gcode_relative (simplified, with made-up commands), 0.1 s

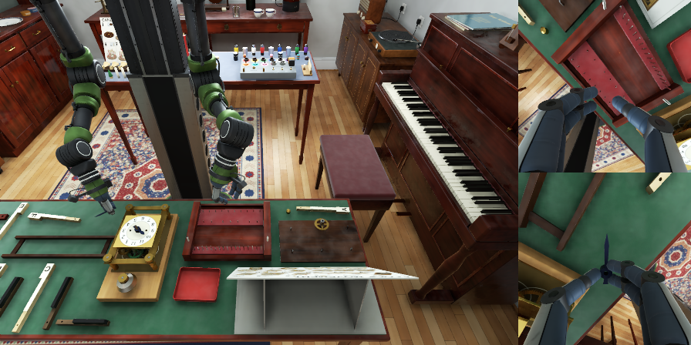R 375 -138 869, -3 -2 -100, -77 -64 4, 8, tips 0 -14 145, 12 12 146, -12 11 146. L 408 302 969, -5 6 -100, 71 -70 -7, 20, tips 0 19 145, 12 -18 146, -12 -18 147. Base. Camera 981 401 1655, -71 0 -71, 1 100 -1

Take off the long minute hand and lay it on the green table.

T1 G91 G1 X0.1 Y-0.2 Z-9.6 A0.0 B0.0 C0.0 S0.0
T2 G91 G1 X6.3 Y-23.5 Z0.0 A-0.2 B0.0 C0.6 S20.6
